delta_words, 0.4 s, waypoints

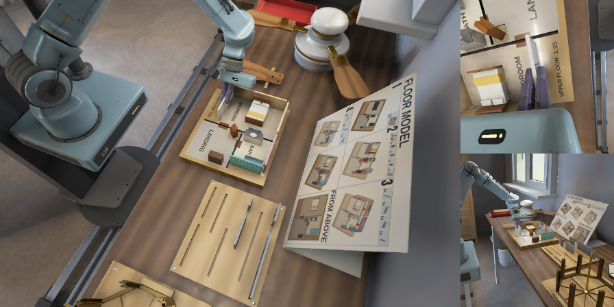R -15 610 545, -21 83 -53, -93 0 37, 4. Base. Camera 688, 0 87 50, 100 0 0

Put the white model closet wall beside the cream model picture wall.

R down 6 tipaway 0 close 4 B500500500
